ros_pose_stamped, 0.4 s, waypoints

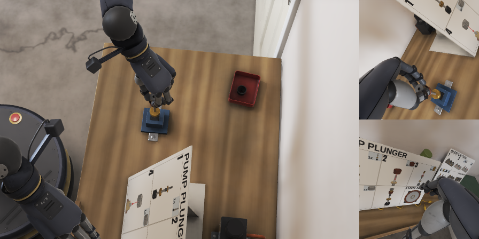R 622 -8 312, 0 0 -100, 100 0 0, 96, tips 15 -12 123, 21 106 124, 4 106 125, -13 107 122, -28 104 102. L 511 342 145, -1 1 -100, -100 4 1, 7, tips 23 -37 123, 24 -59 124, 5 -60 124, -10 -40 59, -21 -40 54. Base. Camera 927 -73 1360, -25 31 -92, 77 64 1
right_pose: {position: {x: 0.6222, y: -0.0077, z: 0.3115}, orientation: {x: -0.707, y: -0.707, z: 0.000, w: 0.000}}
right_gripper: {position: 0.0960}
right_thumb: {thumb_x: 0.0149, thumb_y: -0.0120, thumb_z: 0.1231}
right_index: {index_x: 0.0211, index_y: 0.1056, index_z: 0.1242}
right_middle: {middle_x: 0.0040, middle_y: 0.1063, middle_z: 0.1253}
right_ring: {ring_x: -0.0125, ring_y: 0.1067, ring_z: 0.1216}
right_little: {little_x: -0.0282, little_y: 0.1044, little_z: 0.1022}
left_pose: {position: {x: 0.5109, y: 0.3420, z: 0.1448}, orientation: {x: 0.692, y: -0.722, z: -0.006, w: 0.003}}
left_gripper: {position: 0.0072}
left_thumb: {thumb_x: 0.0234, thumb_y: -0.0372, thumb_z: 0.1229}
left_index: {index_x: 0.0237, index_y: -0.0586, index_z: 0.1242}
left_middle: {middle_x: 0.0050, middle_y: -0.0600, middle_z: 0.1242}
left_ring: {ring_x: -0.0096, ring_y: -0.0404, ring_z: 0.0592}
left_little: {little_x: -0.0211, little_y: -0.0396, little_z: 0.0538}
base: {forward: 0.0000, left: 0.0000, turn_left: 0.000}

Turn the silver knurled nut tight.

right_pose: {position: {x: 0.6221, y: -0.0080, z: 0.3119}, orientation: {x: -0.707, y: -0.707, z: 0.000, w: 0.000}}
left_pose: {position: {x: 0.5107, y: 0.3436, z: 0.1452}, orientation: {x: 0.643, y: -0.766, z: -0.003, w: -0.001}}
left_gripper: {position: 0.0000}
left_thumb: {thumb_x: 0.0114, thumb_y: -0.0542, thumb_z: 0.1159}
left_index: {index_x: 0.0226, index_y: -0.0533, index_z: 0.1234}
left_middle: {middle_x: 0.0052, middle_y: -0.0483, middle_z: 0.1190}
left_ring: {ring_x: -0.0096, ring_y: -0.0413, ring_z: 0.0572}
left_little: {little_x: -0.0211, little_y: -0.0406, little_z: 0.0518}
base: {forward: 0.0000, left: 0.0000, turn_left: -0.001}
